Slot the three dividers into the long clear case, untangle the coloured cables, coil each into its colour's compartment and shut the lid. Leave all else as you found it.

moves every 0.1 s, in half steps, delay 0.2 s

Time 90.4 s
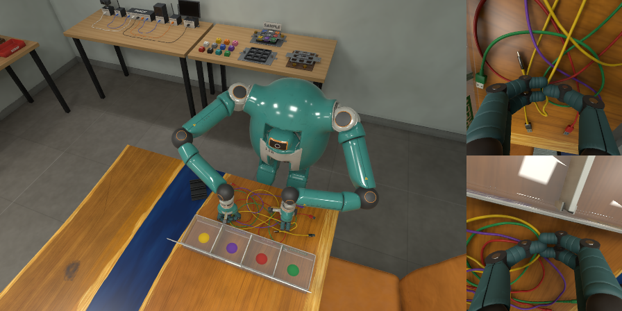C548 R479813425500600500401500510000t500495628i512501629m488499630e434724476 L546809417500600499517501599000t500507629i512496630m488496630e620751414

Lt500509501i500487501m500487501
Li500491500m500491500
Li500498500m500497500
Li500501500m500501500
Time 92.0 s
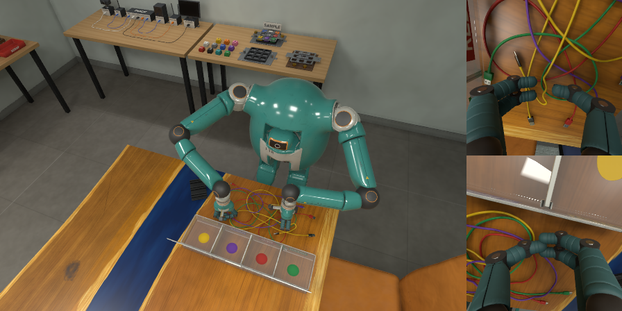C548 R474808427500600499401500510000t500495628i512501629m488499630e430720480 L545803417500600499526501596020t500520629i512482631m488482630e620747412

L491490494500594497500
Rt500499500m500501500 L491492492500594497500
Ri500500501 L491492492500594500500
Ri500500501 L490492493500596500500
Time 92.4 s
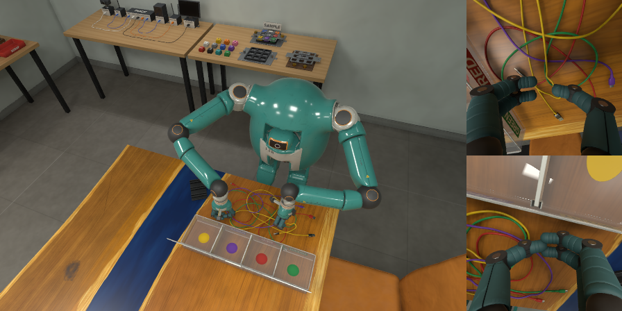C548 R473807427500600499401500510000t500495629i512503630m488502630e430720480 L543800416500600499578500562020t500520629i512482631m488482630e617741408

Ri500499500 L490494493500596500500
L489494492500596500500
L491494492501594499500
Rt500501500 L490494493500596500500e487472490
